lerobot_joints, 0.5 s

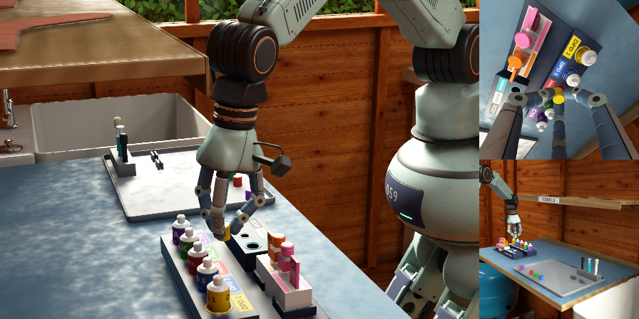R joints -31 42 71 -9 54 35, 548 318 119, 13 1 -99, 99 2 13, 14, tips 0 -16 146, 13 7 146, -12 7 146. Torso joints 286. Base. Camera 778 1164 512, -27 -91 -32, -96 29 -1
{"j1.pos": -31.2, "j2.pos": 42.0, "j3.pos": 71.2, "j4.pos": -8.9, "j5.pos": 54.3, "j6.pos": 34.6, "grip.pos": 10, "thumb_x.pos": 0.0, "thumb_y.pos": -16.2, "thumb_z.pos": 145.8, "index_x.pos": 12.8, "index_y.pos": 7.5, "index_z.pos": 146.1, "middle_x.pos": -12.0, "middle_y.pos": 6.7, "middle_z.pos": 145.9, "t1.pos": 286.5, "forward.pos": 0.0, "left.pos": 0.0, "turn_left.pos": 0.0}

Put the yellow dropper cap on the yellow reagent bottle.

{"j1.pos": -35.1, "j2.pos": 55.6, "j3.pos": 45.5, "j4.pos": -8.2, "j5.pos": 66.8, "j6.pos": 36.6, "grip.pos": 0, "thumb_x.pos": 0.0, "thumb_y.pos": -4.2, "thumb_z.pos": 140.3, "index_x.pos": -2.2, "index_y.pos": -2.5, "index_z.pos": 137.1, "middle_x.pos": 2.0, "middle_y.pos": -1.3, "middle_z.pos": 138.0, "t1.pos": 286.5, "forward.pos": 0.0, "left.pos": -0.1, "turn_left.pos": 0.0}
